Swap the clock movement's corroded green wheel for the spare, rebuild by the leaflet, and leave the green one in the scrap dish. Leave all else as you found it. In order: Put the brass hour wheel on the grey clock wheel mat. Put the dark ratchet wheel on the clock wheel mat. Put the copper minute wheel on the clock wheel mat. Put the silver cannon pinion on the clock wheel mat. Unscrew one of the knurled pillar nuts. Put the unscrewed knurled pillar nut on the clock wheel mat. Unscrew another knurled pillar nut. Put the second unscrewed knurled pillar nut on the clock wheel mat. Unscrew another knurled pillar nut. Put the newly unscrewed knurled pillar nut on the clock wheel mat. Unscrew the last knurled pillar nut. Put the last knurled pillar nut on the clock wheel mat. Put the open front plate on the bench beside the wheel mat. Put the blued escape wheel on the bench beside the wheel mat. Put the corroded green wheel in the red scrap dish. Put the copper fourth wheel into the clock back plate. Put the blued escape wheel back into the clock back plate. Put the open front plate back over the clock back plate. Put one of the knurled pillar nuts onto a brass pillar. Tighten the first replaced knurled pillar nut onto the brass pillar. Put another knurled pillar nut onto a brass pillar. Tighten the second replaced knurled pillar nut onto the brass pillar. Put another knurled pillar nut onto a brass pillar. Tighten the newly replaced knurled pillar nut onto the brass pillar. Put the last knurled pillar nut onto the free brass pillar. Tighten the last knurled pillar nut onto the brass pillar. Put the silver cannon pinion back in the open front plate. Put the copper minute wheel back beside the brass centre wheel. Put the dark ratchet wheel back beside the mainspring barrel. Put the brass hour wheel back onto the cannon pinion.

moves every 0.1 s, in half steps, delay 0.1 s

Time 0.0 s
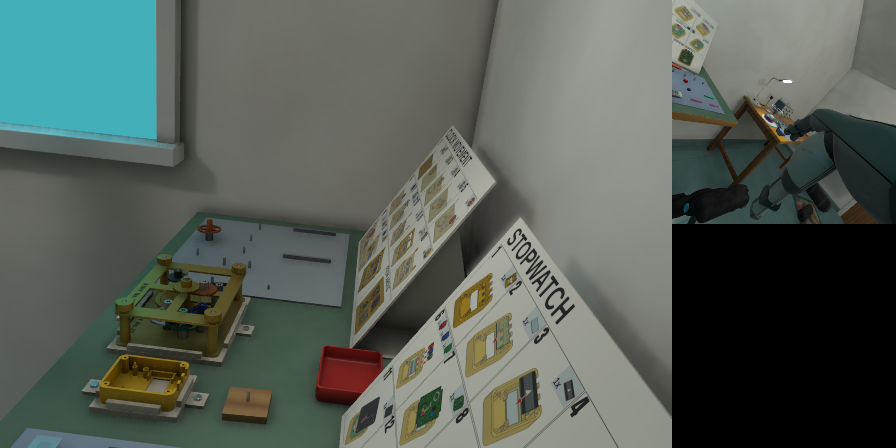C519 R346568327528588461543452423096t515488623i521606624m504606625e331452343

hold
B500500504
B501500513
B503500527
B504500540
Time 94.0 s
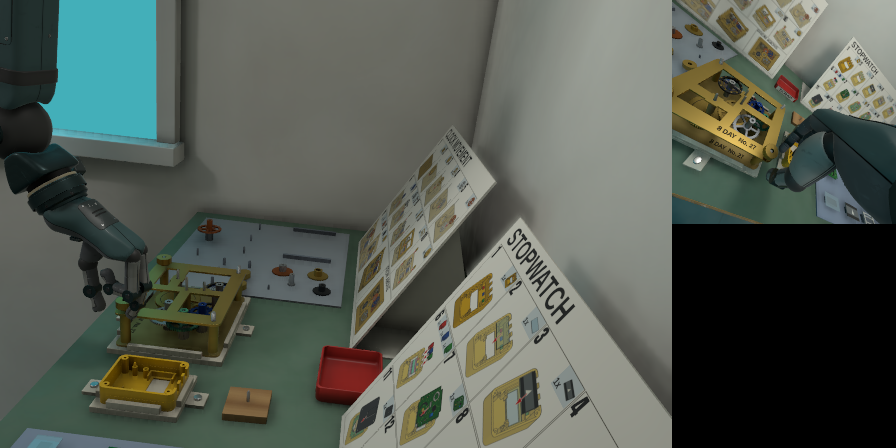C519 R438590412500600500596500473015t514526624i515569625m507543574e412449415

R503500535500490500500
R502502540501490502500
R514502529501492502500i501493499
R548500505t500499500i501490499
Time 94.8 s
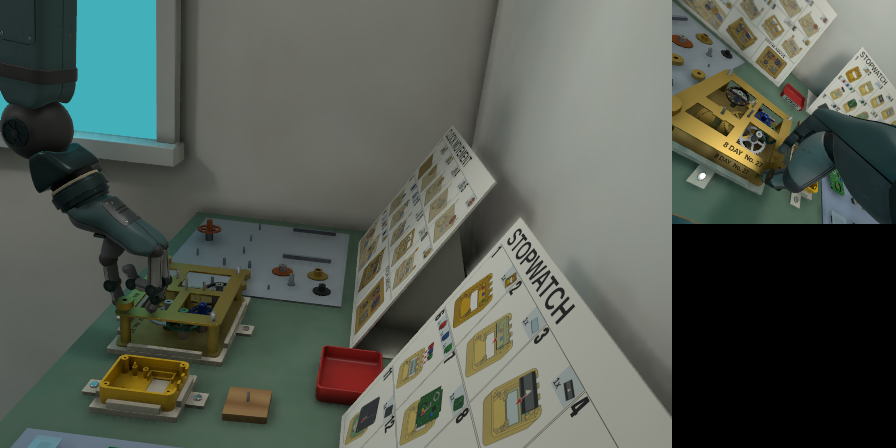C519 R444590415499600500597501478021t519519625i515567625m507543574e413449419

R487500472499508498500t495507499
R452500498t496510499
R445500520500498500500t499505499
R478498531500494500500t501500500
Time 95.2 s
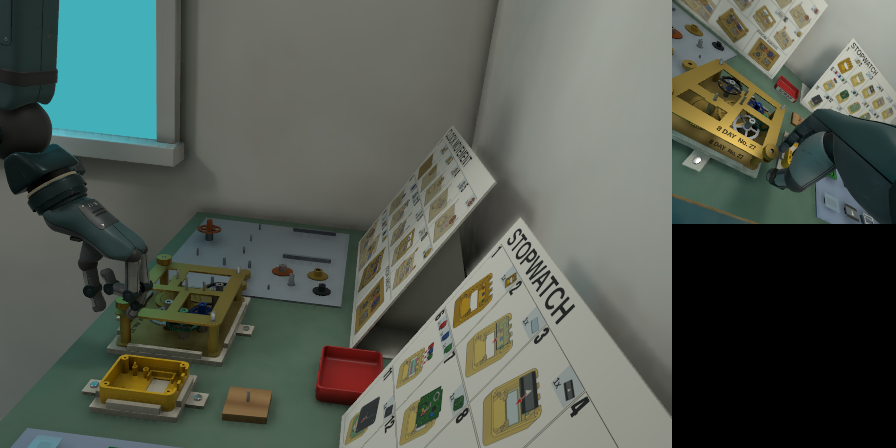C519 R438590412500600500596500474016t514526624i515569625m507543574e412449415

R503500535500490500500
R502502540500488500500i501496500
R514502529i502493500
R548500505i501491499
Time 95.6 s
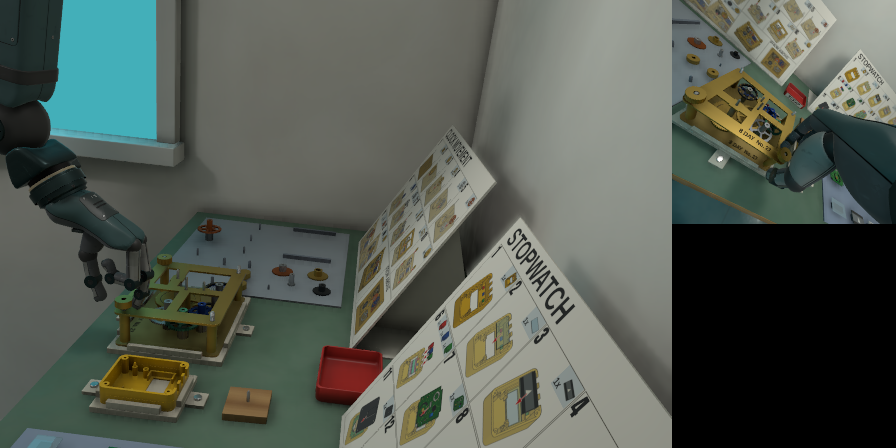C519 R438590419500600500598500480019t515525624i515574626m507543574e414449419

R555500480501502502500
R522500469501506502500i500499500
R500498466499508498500i500501500
R501498460499510498500i500502500
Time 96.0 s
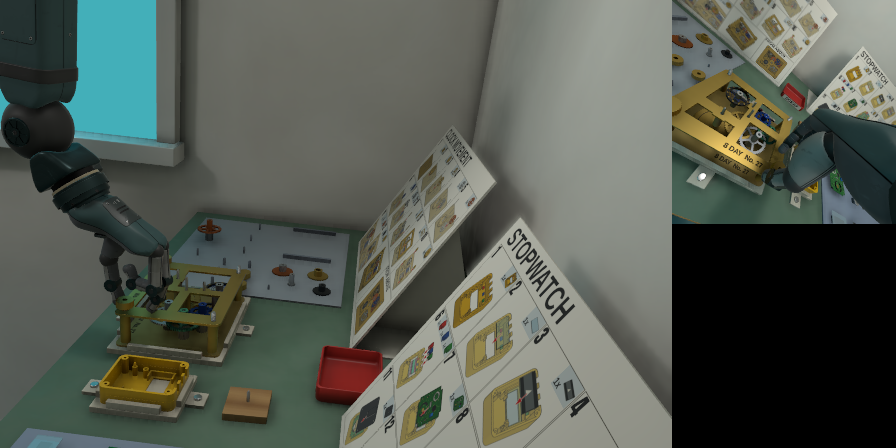C519 R444590415499600500597501477021t519519625i515568625m507543574e413449419

R487500472500508500500t496507499
R453500500t499508499
R444500521499498498500t500503500
R477500529499494498500t501500500
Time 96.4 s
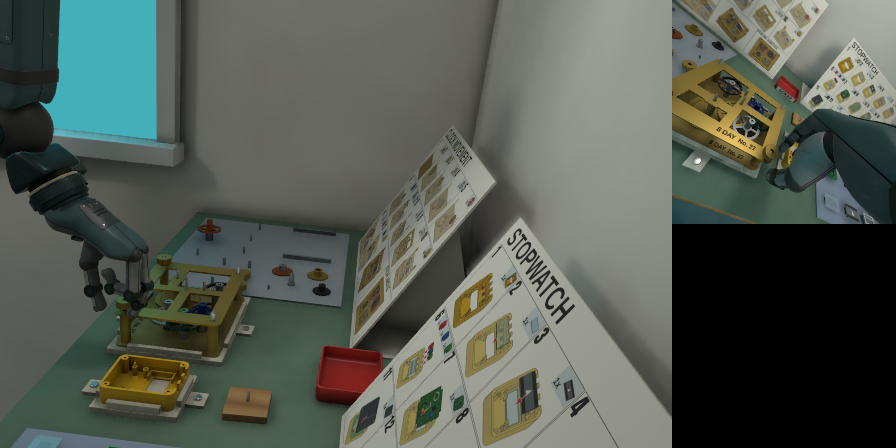C519 R438590412500600500596500474016t514525624i516569625m507543574e412449415

R502502533500490500500
R502502540501488502500
R514500529501492502500i501493499
R547500503i500491499
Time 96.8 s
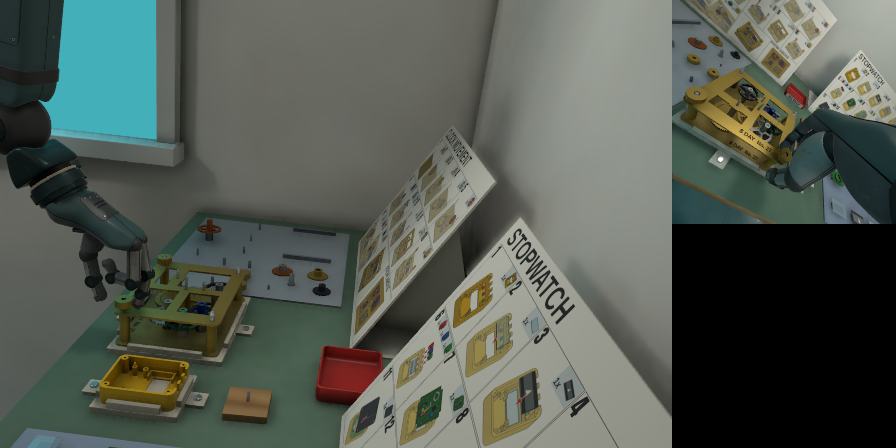C519 R438590419500600500598500480019t515525624i515574626m507543574e414449419

R555500480500502500500i500496500
R522500469500506500500i500500501
R499498464500510500500
R501498460500510500500i500501500
